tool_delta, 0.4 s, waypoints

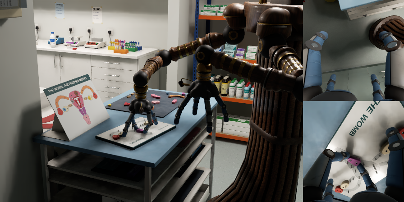R -52 739 1934, 0 100 0, -74 0 67, 39, tips 0 -30 178, 126 0 172, 1 29 178, -126 0 172. L 221 540 1534, 0 100 0, -16 0 99, 195, tips 0 110 179, 110 0 179, 0 -110 179, -110 0 179. Base. Camera 774, 0 29 96, 100 -1 0

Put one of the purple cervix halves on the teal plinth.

R498501476500500500506t500497500i506500496m500504501r495500496 L500500500 B500500500
